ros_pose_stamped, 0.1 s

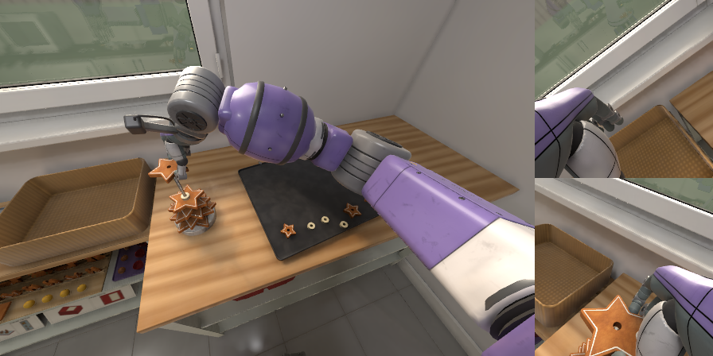R 472 169 214, -13 27 -95, 90 44 0, 29, tips 16 17 108, 16 77 108, 6 45 63, -10 43 56. L 441 448 345, 0 -1 -100, -99 -17 0, 96, tips 15 12 123, 21 -106 124, 4 -106 125, -13 -107 122. Base. Camera 142 -10 508, 68 -9 -73, -13 -99 0
right_pose: {position: {x: 0.4717, y: 0.1688, z: 0.2135}, orientation: {x: -0.523, y: -0.839, z: -0.081, w: 0.131}}
right_gripper: {position: 0.0293}
right_thumb: {thumb_x: 0.0159, thumb_y: 0.0168, thumb_z: 0.1076}
right_index: {index_x: 0.0160, index_y: 0.0772, index_z: 0.1084}
right_middle: {middle_x: 0.0062, middle_y: 0.0449, middle_z: 0.0629}
right_ring: {ring_x: -0.0099, ring_y: 0.0427, ring_z: 0.0557}
left_pose: {position: {x: 0.4406, y: 0.4476, z: 0.3451}, orientation: {x: 0.765, y: -0.643, z: 0.002, w: 0.002}}
left_gripper: {position: 0.0960}
left_thumb: {thumb_x: 0.0151, thumb_y: 0.0120, thumb_z: 0.1231}
left_index: {index_x: 0.0211, index_y: -0.1057, index_z: 0.1242}
left_middle: {middle_x: 0.0040, middle_y: -0.1062, middle_z: 0.1253}
left_ring: {ring_x: -0.0125, ring_y: -0.1069, ring_z: 0.1215}
base: {forward: 0.0000, left: 0.0000, turn_left: 0.000}

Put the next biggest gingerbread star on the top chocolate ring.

right_pose: {position: {x: 0.4717, y: 0.1688, z: 0.1855}, orientation: {x: -0.523, y: -0.838, z: -0.082, w: 0.131}}
right_gripper: {position: 0.0143}
right_thumb: {thumb_x: 0.0163, thumb_y: 0.0240, thumb_z: 0.1063}
right_index: {index_x: 0.0170, index_y: 0.0702, index_z: 0.1069}
right_middle: {middle_x: 0.0062, middle_y: 0.0450, middle_z: 0.0629}
right_ring: {ring_x: -0.0099, ring_y: 0.0427, ring_z: 0.0556}
left_pose: {position: {x: 0.4406, y: 0.4473, z: 0.3451}, orientation: {x: 0.765, y: -0.643, z: 0.002, w: 0.002}}
base: {forward: 0.0000, left: -0.0002, turn_left: 0.000}
